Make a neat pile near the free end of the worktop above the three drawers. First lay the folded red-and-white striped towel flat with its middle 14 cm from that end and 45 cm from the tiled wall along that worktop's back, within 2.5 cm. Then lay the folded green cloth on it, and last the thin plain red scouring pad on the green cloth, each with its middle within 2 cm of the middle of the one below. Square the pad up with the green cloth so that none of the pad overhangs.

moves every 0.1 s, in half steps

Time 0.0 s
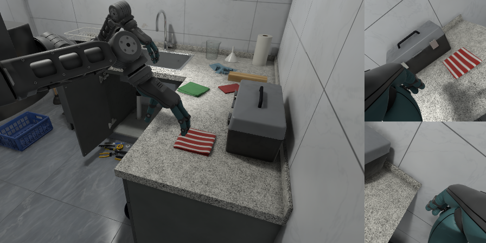C535 R491587375500600500595500469096t515488623i521606624m504606625r487607622e398545323 L456585501499600500405499532096t515512623i521394624m504394625r487393622e380594555

hold
B500503500
B500509500
B500519500
B500529500
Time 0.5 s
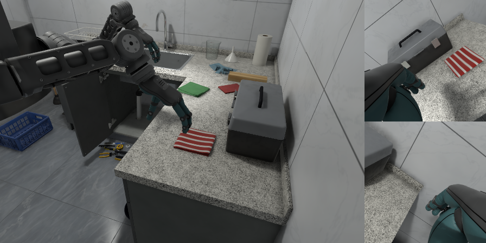C535 R492587379500600500595500469096t515488623i521606624m504606625r487607622e399545326 L457585505499600500405499532096t515512623i521394624m504394625r487393622e381594558

B500539500
B500547499
B500554499
B500560500
B499565500
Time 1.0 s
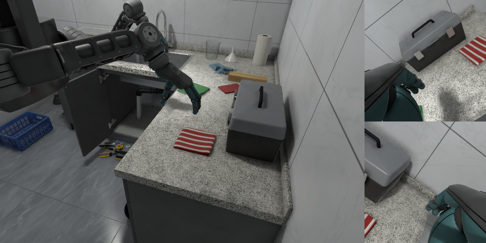C535 R501587405500600500595500469096t515488623i521606624m504606625r487607622e407545350 L466585532499600500405499532096t515512623i521394624m504394625r487393622e389594582

B499568499
B500570499
B500571500
B500570500
B500568499
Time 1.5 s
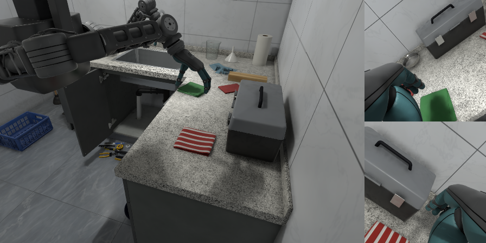C535 R512587441500600500595500468096t515488623i521606624m504606625r487607622e418545386 L478585567499600500405499532096t515512623i521394624m504394625r487393622e401594617

B499564499
B499559500
B500553500
B500547500
B500539499
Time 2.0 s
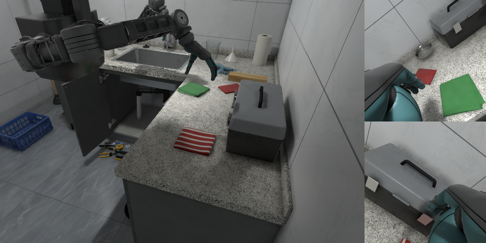C535 R521587468500600500595500468096t515488623i521606624m504606625r487607622e427545414 L487585595499600500405499532096t515512623i521394624m504394625r487393622e410594646

B500529500
B499520500
B499510500
hold
hold
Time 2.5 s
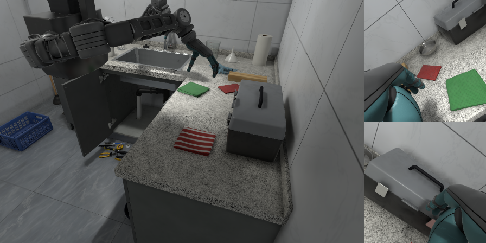C535 R523587475500600500595500468096t515488623i521606624m504606625r487607622e430545424 L489585601499600500405499532096t515512623i521394624m504394625r487393622e413594655

hold
hold
hold
hold
hold
Le506508496
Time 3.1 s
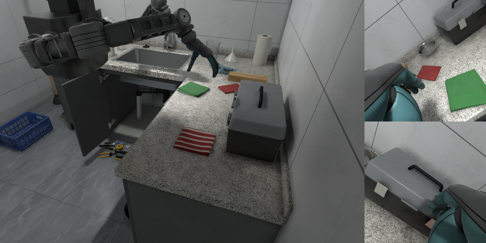C535 R523587475500600500595500468096t515488623i521606624m504606625r487607622e430545423 L489585601499600500405499532096t515512623i521394624m504394625r487393622e413594655

Le514518490
Le520526487
Le525528483
Le525530481
Le525530481
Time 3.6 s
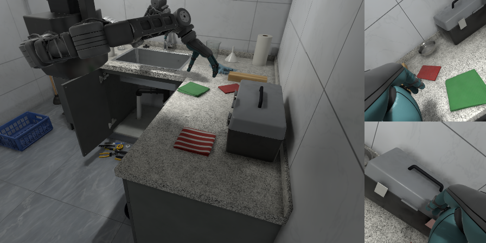C535 R523587475500600500595500468096t515488623i521606624m504606625r487607622e430544423 L489585601500600500405499532096t515512623i521394624m504394625r487393622e418600652

Le527530479
Le529530477
L500500498e529530473
R500500498 L502502496e529528473
R498508490500500498500 L507508476498502498500e510508492
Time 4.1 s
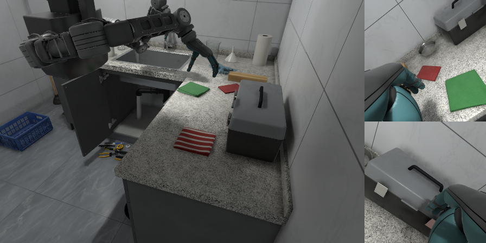C535 R523587475500600500595500468096t515488623i521606624m504606625r487607622e430544423 L489585601500600500405500532096t515512623i521394624m504394625r487393622e426608645

R495516480500498496500 L511516452496502496500e490482516
R491524470500496492500 L516524428496502494500e489472520
R489530462500496490500 L523530411494504492500e504472512
R489532458500496490500 L527532399492504492500e518470509
R489534458500498490500 L527534399492504490500
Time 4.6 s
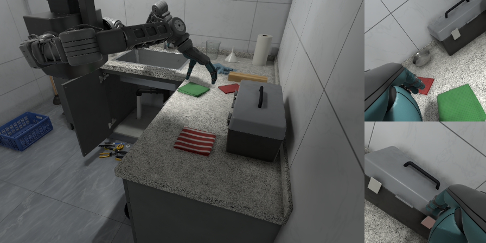C535 R521594467507600500595494471096t515488623i521606624m504606625r487607622e424548414 L494592581504600496406505534096t515512623i521394624m504394625r487393622e426602649

R489534458500498490500 L527532399492504490500e534456505
R489532458500496490500 L525532399492504490500e542442503
R491526464498496490500 L521524415494504492500e540432505
R493520474 L516518434494504494500e530426507
R495516480500498494500 L516516448494502494500e530456495
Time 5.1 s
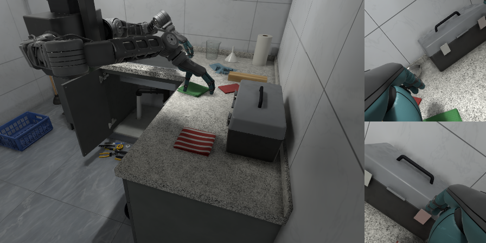C535 R519601457515599500595485473096t515488623i521606624m504606625r487607622e418552405 L500599559511599492408514537096t515512623i521394624m504394625r487393622e436585651

R495516478500498494500 L516518448494502494500e539518473
R493524468500496492500 L518522429494502494500
R491528460500496492500 L523528409492504492500
R489534458500496490500 L525532399492506492500
R489534460500496490500 L525534399494504492500
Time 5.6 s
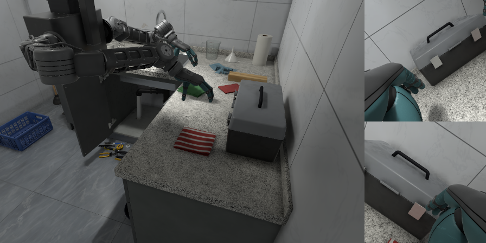C535 R517607448522597500595478476096t515488623i521606624m504606625r487607622e411557398 L506606539517598486410521539096t515512623i521394624m504394625r487393622e450600635

R489534458502496490500 L525534401494504492500
R489532456500496488500 L527534401492504490500e527564413
R489534456500496488500 L527534401492504490500e521558413
R487534460500496490500 L525536401492504492500
R489534458500496490500 L525534401492504492500
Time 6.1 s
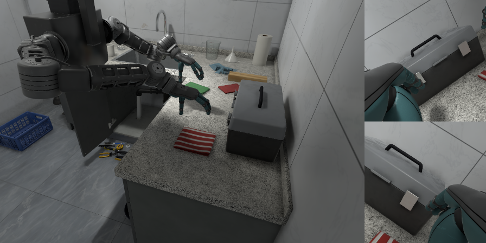C535 R514616437532595502593469480096t515488623i521606624m504606625r487607622e402563390 L513616512524595479414530540096t515512623i521394624m504394625r487393622e458616612

R491532458500496490500 L525532401492504492500
R489534458502496490500 L525534401492504492500
R489532456502496488500 L527534401492504492500
R489534456500494488500 L525534403492506492500
R489534458500494490500 L525534403492506492500
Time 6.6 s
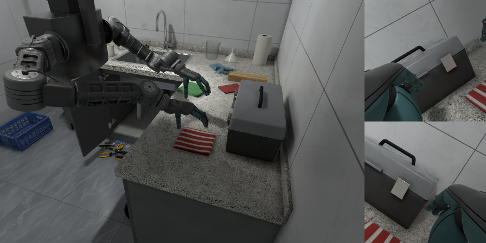C535 R512625426541591504590460483096t515488623i521606624m504606625r487607622e392570386 L520624485529592472418539542096t515512623i521394624m504394625r487393622e460622590

R489532458500496490500 L527534403492504492500
R491532460502496490500 L527534405492504492500e500502428
R493528468502496492500e474530493 L520528423494504492500e500498442
R495518478500498494500e476538497 L516520446494502494500e499498460
R496510486e482530499 L509510474e499500478
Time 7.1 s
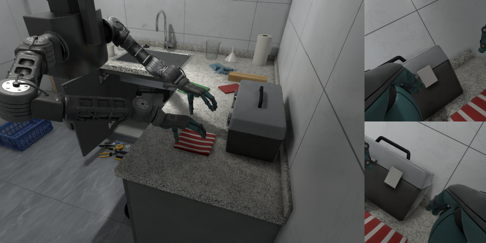C535 R510632417547588506588454486096t515488623i521606624m504606625r487607622e385578384 L526632463534588466422547542096t515512623i521394624m504394625r487393622e461622573

R498504494500500498500 Le498500494
hold
hold
R506520502500498500500e502522504 L502522498
R512538502e504548510 L504542496
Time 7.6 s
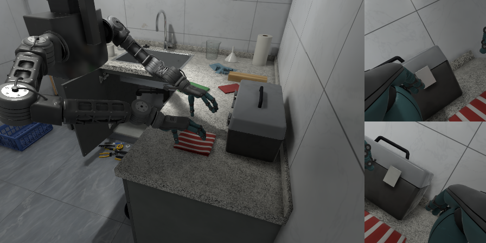C535 R511634416548587507587453487096t515488623i521606624m504606625r487607622e384581384 L527634462535587466422547542096t515512623i521394624m504394625r487393622e460623572

R514550504e506564516 L504556494
R512550504500498500500e501568520 L504554494
R508546502e497564520 L502548494
R502538502e493554518 L500538498
R500526502e494540514 L500526498
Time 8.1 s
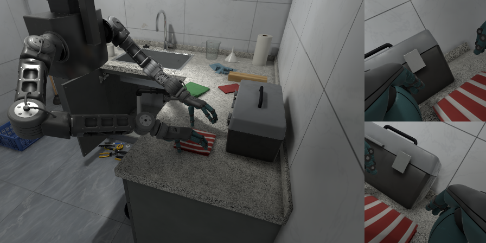C535 R513646417548588507588453488096t515488623i521606624m504606625r487607622e384597389 L527647461534587466422547542096t515512623i521394624m504394625r487393622e457626571

R500518500e496526510 L502518500
R500516500e498516506 L500514500
hold
L498514504500498500500t501498501
Rt500502501
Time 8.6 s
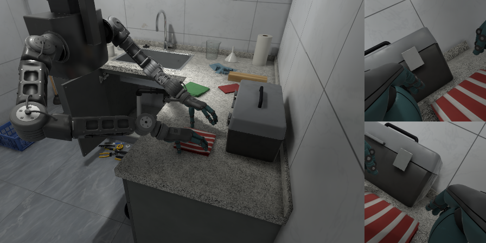C535 R513647417547588507588454488096t515487623i521606624m504606625r487607622e384600390 L528648460533588466422546542096t514513623i521394624m504394625r487393622e457626571

Lt501498501
R498512502 L496512502
R500504510e498518508 L494504494t502498501
R504494516e500524512 L492494486t502498501
R505492520t501502501 L493492482
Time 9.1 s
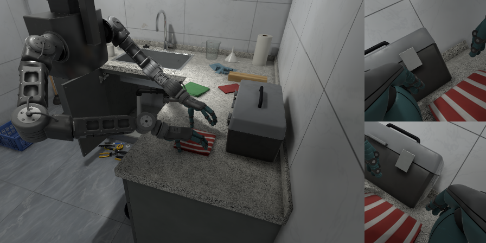C535 R514646419547588507588454488096t515488623i521606624m504606625r487607622e384601390 L526647459533588466422546542096t516511623i521394624m504394625r487393622e457626569

R504494514t500501500 L493494482t501500500
R492498500t500499500 L485498478t499501500
R475498481 L471500471
R459500467t503500500 L457500463t502501500
R451500456e446494484 L447500454t504500500
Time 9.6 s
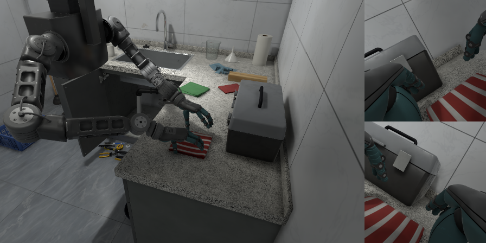C535 R508646415548588507588453488096t513487622i521606624m504606625r487607622e379601389 L520647451534588466422547542096t512513623i521394624m504394625r487393622e454627564

R447500454t504500501e440500488 L445500452
R447502454e440494488 L445500452t505500500
R447500454502502500500t505501501e442488488 L445500452
R449500456e444488492 L446498450t505499501e491494466
R449500458t505501500e448484492 L447498452t505498501e509478470
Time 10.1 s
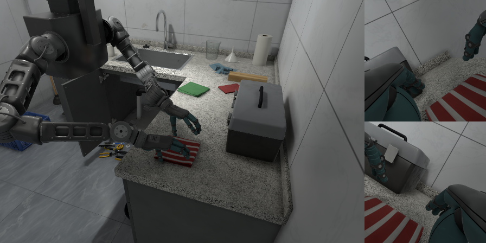C535 R494645403548588507588453488096t513487623i521606624m504606625r487607622e364599386 L506647439534588466422547542096t512514622i521394624m504394625r487393622e450628555

R455500461t506501501e454478493 L453498457t506498501e517472473
R465500469 L463500465t507497501e513478476
R477500479t507501501 L473500473t507498501e507484482
R488500492 L486500488
Rt508502501 Lt508498501
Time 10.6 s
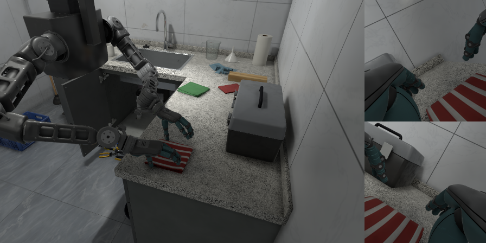C535 R487645396548588507588453488096t513487623i521606624m504606625r487607622e356593384 L499647433534588466422547542096t513513622i521394624m504394625r487393622e453623550

L498498498t508497501
Rt508503501
R502500502 L500496500t508497501
R496488490t509503501 L504486512
R495470478 L509470526t509497501
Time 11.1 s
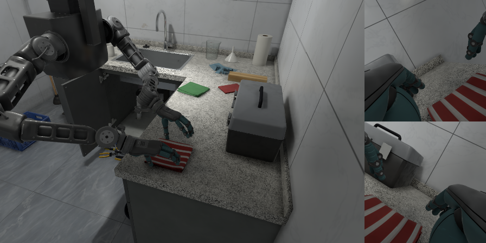C535 R486644395548588507588453488096t519489623i521606624m504606625r487607622e355592384 L499645434534588466422547542096t519511623i521394624m504394625r487393622e453623551

R495446480 L513446540500500502500
R498432494500502504500t498500500 L514432552502500502500t498501500e531488543
R504452512502504508500t494499500 L518452577506500506500t494502500e532492561
R507482526502506510500t494498500 L521484599508500508500t493502500e524502581
R509502536502506512500 L521502611510500508500t496501500e517504593
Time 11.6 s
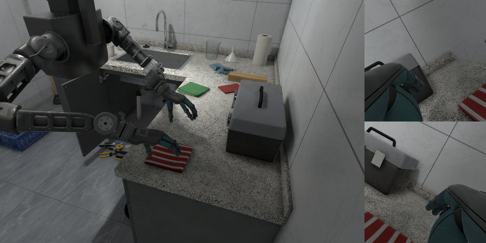C535 R486633397543590507590459485096t516488623i521606624m504606625r487607622e355585382 L503634453530590469420542544096t516512623i521394624m504394625r487393622e460622565

R509504536502506512500 L521506613510500508500e513500596
R509504534504506512500t499500500 L521506609508500508500e509496596
R509504534504506512500 L521504609508500510500
R509506536502506512500 L521506611510500510500
R509504536502504510500 L521506611510502508500
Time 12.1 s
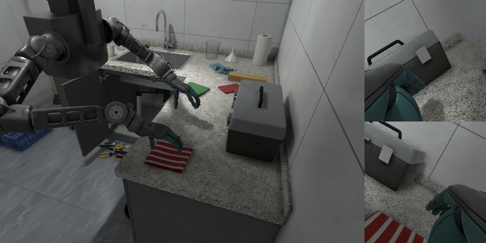C535 R488635406533594507593469479096t515488623i521606624m504606625r487607622e361590383 L508636483522595476418531547096t515512623i521394624m504394625r487393622e461621591

R509504534502504510500 L521506609510502508500e495472596
R507504534504506512500 L521506609510502508500e493466594
R509504534504506512500 L523504609510500508500e487462592
R509504534504506512500 L521504609510500508500
R509506534504506512500 L519506609510502508500
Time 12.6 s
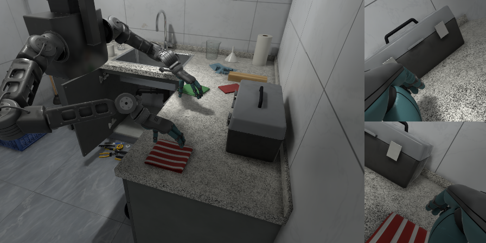C535 R490636415523597508594480473096t515488623i521606624m504606625r487607622e369595385 L512637512515598484416521550096t515512623i521394624m504394625r487393622e458612616

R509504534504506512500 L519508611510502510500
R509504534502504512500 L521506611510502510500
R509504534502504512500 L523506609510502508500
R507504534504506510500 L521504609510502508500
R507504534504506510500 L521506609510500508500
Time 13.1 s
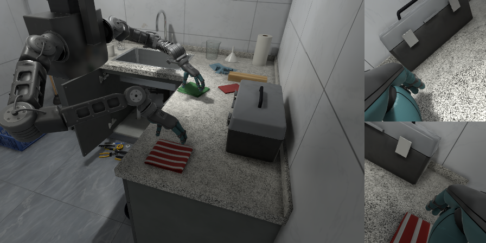C535 R491637424514599510594490468096t515488623i521606624m504606625r487607622e378599388 L517638542507599492416510553096t515512623i521394624m504394625r487393622e450599636

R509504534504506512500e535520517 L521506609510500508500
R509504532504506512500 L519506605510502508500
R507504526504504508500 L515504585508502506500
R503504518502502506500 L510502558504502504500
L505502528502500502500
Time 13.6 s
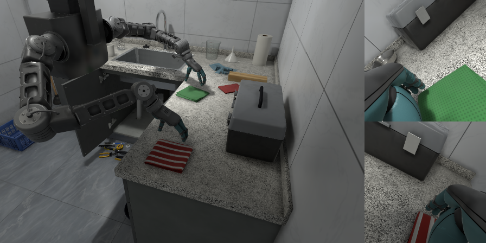C535 R493638431506599512593499464096t515488623i521606624m504606625r487607622e386603392 L521639564501600498416502554096t515512623i521394624m504394625r487393622e442586647

hold
R500500500
hold
L498500496
L495500478
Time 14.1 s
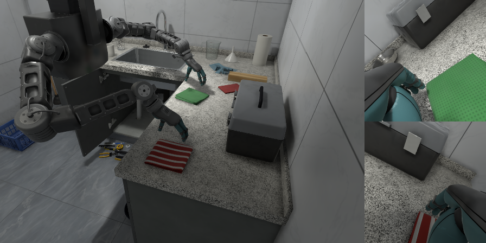C535 R493638431506599512593499465096t515488623i521606624m504606625r487607622e386603392 L521640564501600499416502554096t515512623i521394624m504394625r487393622e442585647

R502498500 L491500456500502500500
L488500432e531536467
L486498420500502500500e537540459
L486498430
L489500452
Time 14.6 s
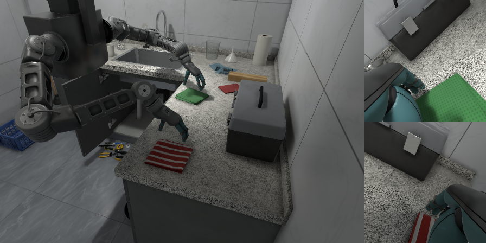C535 R493638431506599512593499465096t515488623i521606624m504606625r487607622e387603392 L518639547501600499417502555096t515512623i521394624m504394625r487393622e449594639

L495500476
hold
hold
hold
L500522502
R498500498502502500500 L502542500
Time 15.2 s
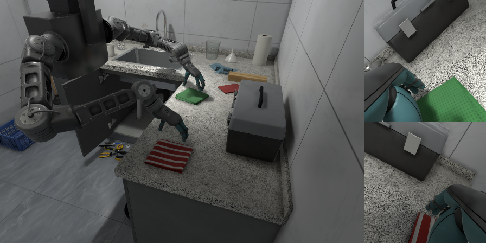C535 R493638431506599512594499465096t515488623i521606624m504606625r487607622e387603392 L517641545501600499417502555096t515512623i521394624m504394625r487393622e450596637

L500548500500502500500
L500540498
L498528490500498498500
L497516474500494498500
L490510448500490500500
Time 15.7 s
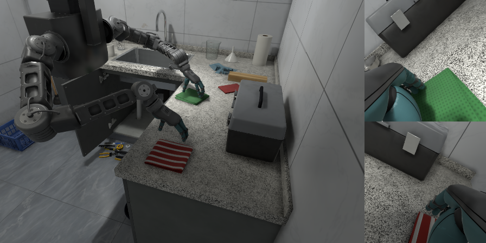C535 R493638431506599513593499464096t515488623i521606624m504606625r487607622e386603392 L517649543502600499416502554096t514513623i521394624m504394625r487393622e450601635

L486508426500488502500
L485506411500486502500
L485504409500484500500
L483502409500484500500
L483502407500486500500t502498501
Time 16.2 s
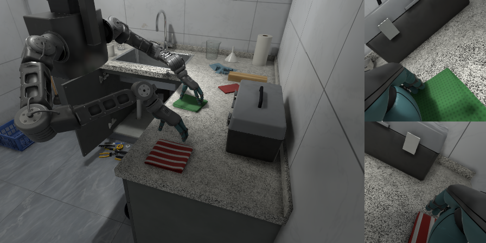C535 R493638431506599513593499464096t515488623i521606624m504606625r487607622e386603392 L514650522502600499410502543096t514513623i521394624m504393625r487393622e457612617

L483502407500488500500e527526411
L483502407500488500500e525520411
L485502409500490500500
L485502407500490500500
L485502409500490500500
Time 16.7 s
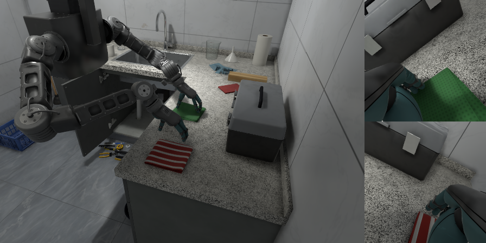C535 R493638431506599513593499464096t515488623i521606624m504606625r487607622e386603392 L511650497502600500406502534096t515512623i521394624m504393625r487393622e463618593

L483502409500490500500m501501501
L485502413500490500500m501502501
L486500420500490500500
L488500438498492500500e500492436
L491496458
